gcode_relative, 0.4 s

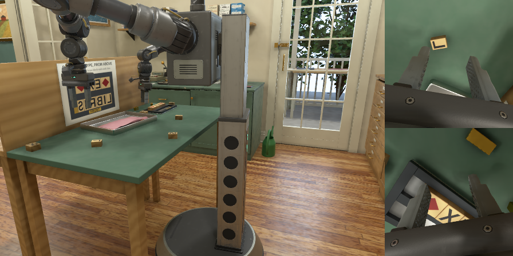R 503 -386 64, 5 6 -100, 71 -70 -1, 52. L 431 320 183, 0 0 -100, 100 1 0, 51. Base. Camera -250 1198 384, 26 -93 -28, -96 -26 -1

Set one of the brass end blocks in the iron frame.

T1 G91 G1 X21.7 Y-1.5 Z-1.3 A1.1 B-1.7 C-15.5 S55.3
